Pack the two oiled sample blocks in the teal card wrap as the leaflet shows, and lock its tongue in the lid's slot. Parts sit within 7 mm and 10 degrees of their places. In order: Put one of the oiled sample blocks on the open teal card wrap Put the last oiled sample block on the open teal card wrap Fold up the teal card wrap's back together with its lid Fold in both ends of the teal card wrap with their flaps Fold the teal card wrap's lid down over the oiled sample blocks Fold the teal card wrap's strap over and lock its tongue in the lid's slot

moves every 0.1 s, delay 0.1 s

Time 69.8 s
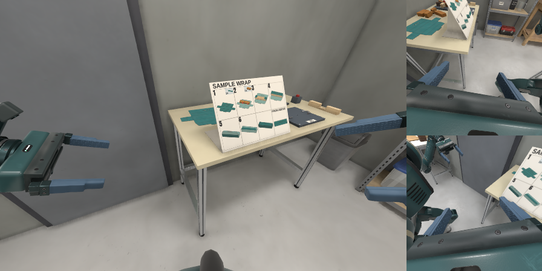C534 R555535293419546537530478593110e620577248 L439554310579546541540512409110e377587244 E503534

hold
R500499500 L500499500
R500495500e500495500 L500495500e500495500
R500489500e500490500 L500489500e500489500
R500485500e499485500 L500485500e501485499
R500481500e500481500 L500481500e500481500
R500477500e502476500 L500477500e498477501
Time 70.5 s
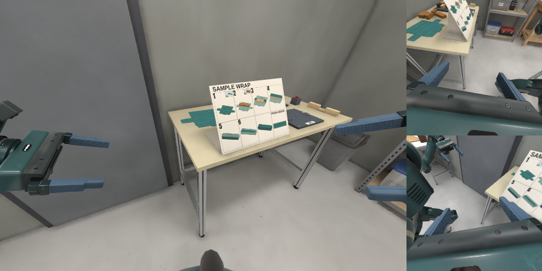C534 R555534293419546537530478593110e621576248 L439554310579546541540512409110e377586244 E503534

R500474500e503473500 L500474500e497475503
R500475500e502475501 L500475500e498477502
R500479500e500479501 L500479500e500479500
R500480500e500480500 L500480500e500480500
R500481500e499481500 L500481500e501481500
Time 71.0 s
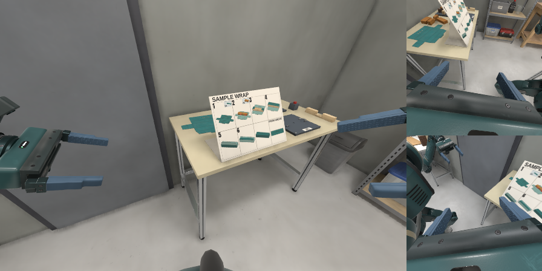C534 R555533293419546537530479593110e622574248 L439552309579546541540512409110e376584245 E503534

R500480500e500481500 L500480500e501481500
R500481500e499481500 L500481500e501481499
R500480500e500480500 L500480500e500480499
R500481500e500481500 L500481500e500480499
R500480500e500480500 L500480500e500480500
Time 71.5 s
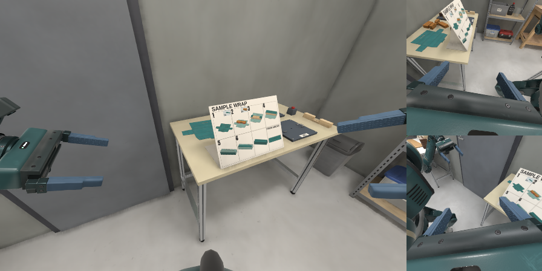C534 R555533293419546537530478593110e621574248 L439552309579546541540512409110e376585245 E503534

R500480500e500481500 L500481500e501481500
R500480500e500480500 L500480500e500480500
R500480500e500480500 L500480500e500480500
R500480500e500480500 L500480500e500480500
R500481500e500481500 L500481500e501481500
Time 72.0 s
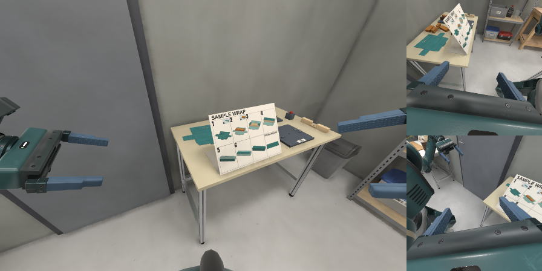C534 R555533293419546537530478593110e621574248 L439552309579546541540512409110e376585245 E503534

R500481500e500481500 L500481500e500481500
R500481500e500481500 L500481500e500481500
R500481500e500481500 L500481500e500481500
R500481500e500481500 L500481500e500481500
R500483500e499483500 L500482500e501482499
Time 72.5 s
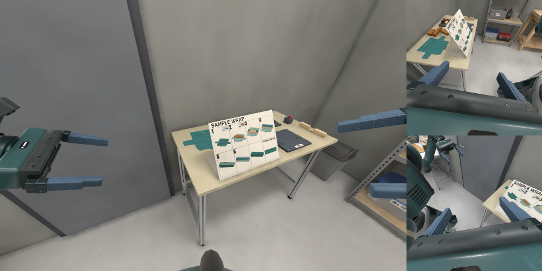C534 R555533293419546537530478593110e621574248 L439552309579546541540512409110e376585245 E503534

R500486500e497487499 L500486500e503485497
R500491500e496492499 L500491500e503490497
R500496500
hold
hold
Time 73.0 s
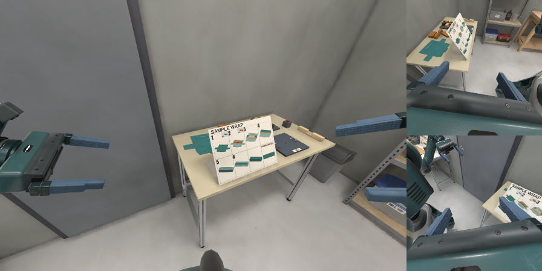C534 R555535293419546537530478593110e620578247 L439554310579546541540512409110e377587244 E503534

hold
hold
hold
R499500501
R498499501499499500500
R497499502497497501500
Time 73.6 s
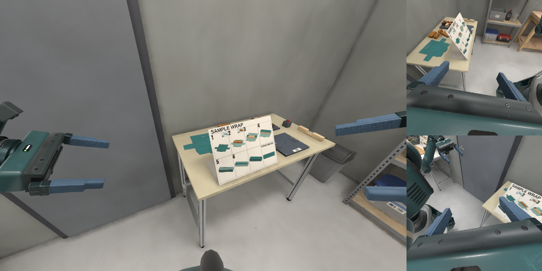C534 R555535293419547536530479593110e621577248 L439554309579546541540512409110e377587244 E503534

R497499504496497501500e505491499
R496499506495497501500e507488497
R495499507494496502500e507485497
R495500509492496503500e507484498
R497501511491498503500e508482496
